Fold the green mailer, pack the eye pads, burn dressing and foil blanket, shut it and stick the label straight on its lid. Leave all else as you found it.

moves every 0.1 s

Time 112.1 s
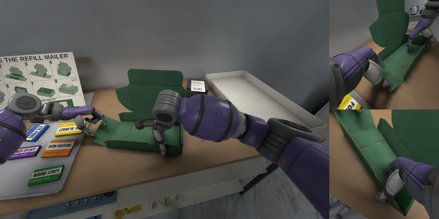C542 R496612318511594466470535589069t515505624i521589625m504589625r487590621e570567292 L433604331541590487445514418025t515481624i515425625m506456574r490460566e392572246 E496542

L500503498493482496500
L501503498493482496500
L501503497493482496500
L501504496493482496500e490493484
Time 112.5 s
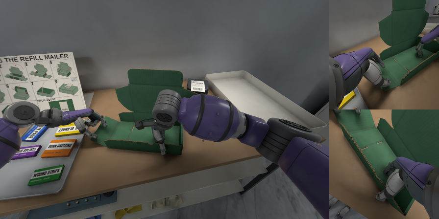C542 R496612318511594466470535589069t515505624i521589625m504589625r487590621e570567292 L434605329549587490468507405025t515481624i515425625m506456574r490460566e389571240 E496542

Ri502519498 L500505495493481496500
L501508488494485496500
Rm500501501 L503513478496491497500
L506515477498495499500
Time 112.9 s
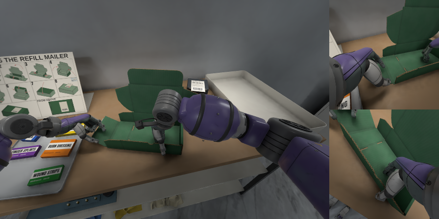C542 R495612318510594467470535589068t515505624i521588626m503589626r487590621e571567292 L435606325555584494488501401025t515481624i515425625m506456574r490460566e384567231 E496542

L510512488
L514510498
L516509502
L516509507
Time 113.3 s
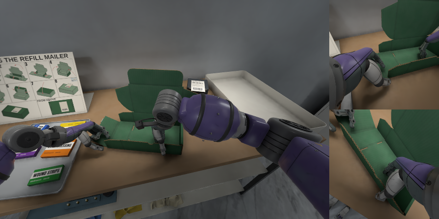C542 R495612318510594467470535589068t515505624i521588626m504589626r487590621e571567292 L440611320555583495491500400025t515481624i515425625m506456574r490460566e385569229 E496542

Ri502519496m501501500 L516509516
L517508526499500500500
Rm501500499 L517504532
Ri502519496 L519501532497500500500
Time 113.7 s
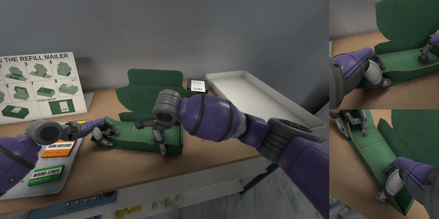C542 R496612318510594467470535589068t515505624i521588626m504588626r487590621e571567292 L446614327555583494491500400026t515482625i515425625m506456574r490460566e391576238 E496542

L525500528495500500500
L531499520492500501500
Ri502519497 L535499510490500502500
Rm499500500 L536500500490500502500t501497500
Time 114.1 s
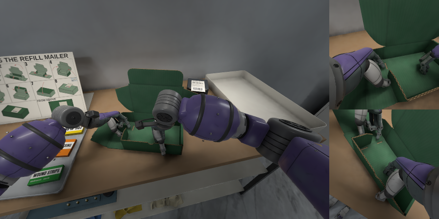C542 R496612317511594466470535589068t515505624i521588625m505588625r487590621e571567292 L459613337554583485490489401026t514482625i515425625m506456574r490460566e400579252 E496542

L533501490492499501500
Rm499501501 L527502483494499500500
L521502478496500500500
L513502482t502501500
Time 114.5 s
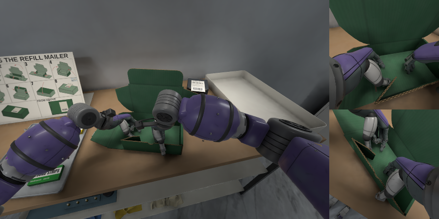C542 R495612318510594466470535589068t515505624i521588625m504588625r487590621e571567292 L471614330554581478491480402023t514479624i515425625m506456574r490460566e403581254 E496542

L505501491
hold
Ri502520498m500501501 Lt501502500
Lt500502500
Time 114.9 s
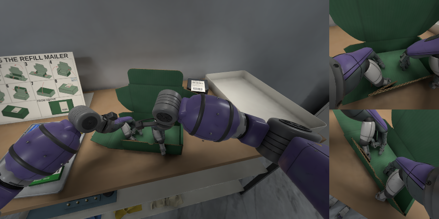C542 R496612318511594466470535589068t515505624i521588625m504588625r487590621e571567292 L473614328554581478491480403023t516479624i515425625m506456574r490460566e403581252 E496542

Ri502519498 L500501501t500503500
hold
Lt499502500
Ri502520496m500500499
L499500502499500501500t499502500
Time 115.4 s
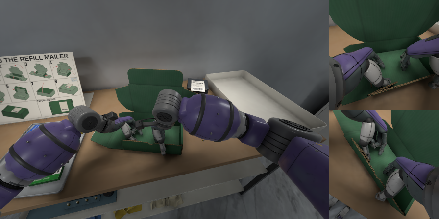C542 R495612318510594467470535589068t515505624i521588626m504589626r487590621e571567292 L473613328554581478491479403024t516480624i515425625m506456574r490460566e403581253 E496542

L495487509t499503500
L489472517500500500500
Ri502520495 L480464523502500500500
L471468522504500500500t500501500
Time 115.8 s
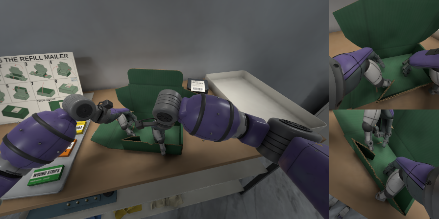C542 R495612318510594467470535589068t515505624i521588626m504589625r487590621e571567292 L470606332553582478491479403026t515482624i515425625m506456574r490460566e402577257 E496542

L462475522506500499500t500499500e486482500
L457485521508500499500
Rm500500501 L453501520508500499500
L453515519508500499500t500499500
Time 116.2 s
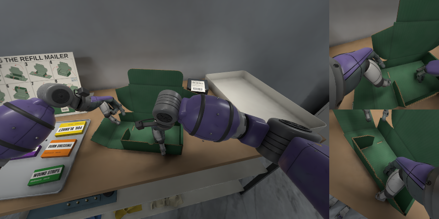C542 R496612318511594466470535589069t515505624i521589624m504589625r487590621e571567292 L451598341554583486490490401026t515482624i515425625m506456574r490460566e397572255 E496542

L457523520508500499500
Ri502520498 L464523522507499499500
L481523527504499500500
L500520529502500500500
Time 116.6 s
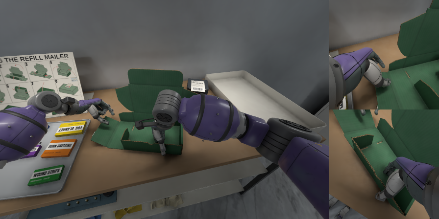C542 R496612318511594467470535589069t515505624i521589625m504589625r487590621e571567292 L437605348555583494491499400026t515481624i515425625m506456574r490460566e399574256 E496542

Ri502520497 L518513519
L526506503
L523503486
L517504474
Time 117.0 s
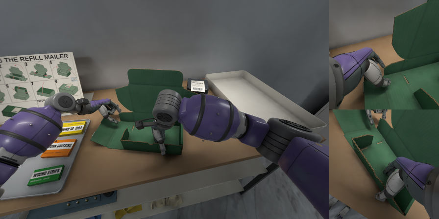C542 R495612318510594467470535589068t515505624i521588626m504589626r487590621e571567292 L445609353555583494490500400025t515481624i515425625m506456574r490460566e402577258 E496542

L512507467501500500500
Ri502520496 L512509465503500499500
L517510469508500499500i500502500
L523510474513500498500
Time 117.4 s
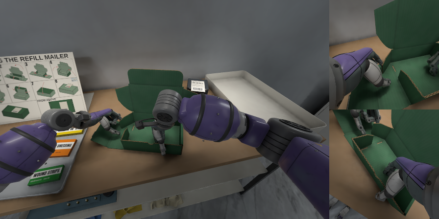C542 R496612318510594467470535589068t515505624i521588626m504589626r487590621e571567292 L451612338555584500491506401026t515481624i515424625m506456574r490460566e397580245 E496542

L528509482517500498500i500503500
L531507490518501498500
L533506501517501498500
L533508509515500498500
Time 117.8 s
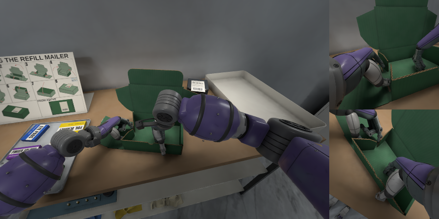C542 R496612318510594467470535589069t515505624i521589625m504589625r487590621e571567292 L463614335557580520491530405023t515479624i515426625m506457574r490460566e400587236 E496542

L532510516510500498500
L525510520505500499500t499504501
L515509516t498506502
L506508508t496508502
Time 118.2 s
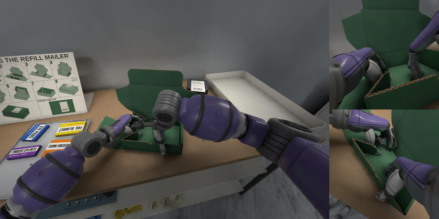C542 R495612318510594467470535589069t515505624i521589625m504588626r487590621e571567292 L473614341558576528492540409019t519476624i515427625m506457574r490460566e408593240 E496542

Ri503519497 Lt495509501i500499500
L501506501t494510501
L495492496t493511501i499498500
L487476489t493512501
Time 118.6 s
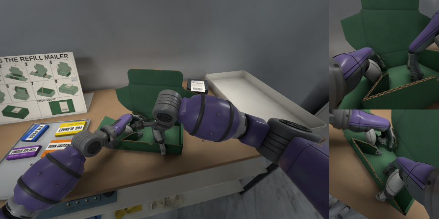C542 R495612318510594467470535589068t515505624i521588625m504588625r487590621e571567292 L473613339558576528491540409024t515480625i515427625m506457574r490460566e408593239 E496542

L475464488496500501500
L466464489491500501500t502498500e465467499
L456470496487500501500t503495499i500499500e463460503
L449480502484500501500t503494499e469461506
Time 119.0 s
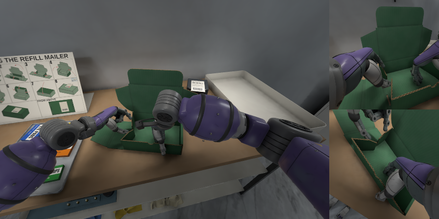C542 R496612318510594467470535589068t515505624i521589626m504588626r487590621e571567292 L462600335557579522491533406030t513486625i514425625m506457574r490460566e395582237 E496542

L445494511483500502500
L443503518484501502500
Ri502519496 L444509522484501501500i500501500
L448510521486500501500
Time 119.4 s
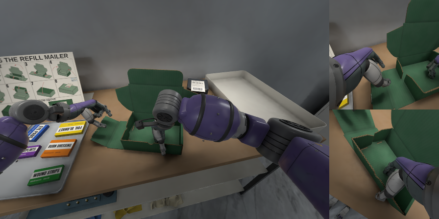C542 R496612318510594467470535589068t515505624i521589625m504588626r487590621e571567292 L437598339556583501490508401025t515481624i515425625m506457574r490460566e390572243 E496542

L467507514491500501500
L488503505496500501500
hold
Rm500501500
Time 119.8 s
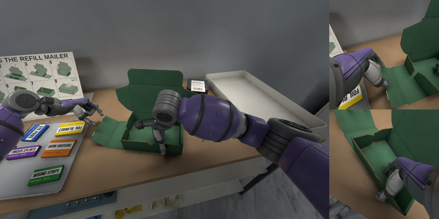C542 R496612318511594466470535589068t515505624i521589625m504588625r487590621e570567292 L429600341555583494490499400025t515481624i515425625m506457574r490460566e391570247 E496542

hold
Ri501519497 Le506509500
L500501502e512517502
Ri501519498m501501501 Le516521503
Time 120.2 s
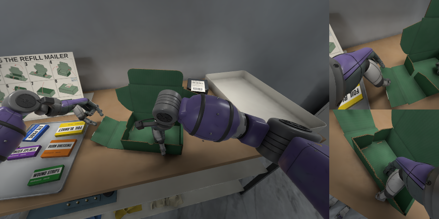C542 R496612318511594466470535589068t515505624i521589625m504588625r487590621e571567292 L429600341555583494490500400025t515481624i515425625m506457574r490460566e394573248 E496542

Le518521504
Le520521505
Ri502518497 Le517516504
Rm500501500
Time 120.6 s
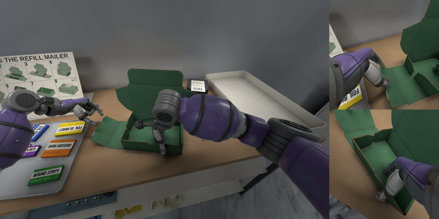C542 R495612317510594467470535589068t515505624i521589626m505589626r487590621e571567292 L429600342555583494491500400025t515481624i515425625m506457574r490460566e401581250 E496542

hold
hold
Ri502519497m499502500
hold
L493510500
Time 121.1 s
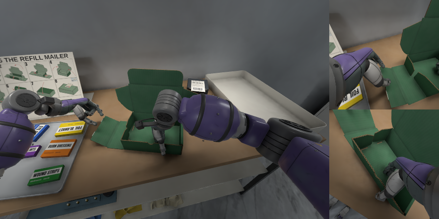C542 R495612318510594467470535589069t515505624i521588625m504589625r487590621e571567292 L429600342555583494490500400025t515481624i515425625m506457574r490460566e401582250 E496542

L480526498
L476537497500499500500
L481540498
L496531499500500497500
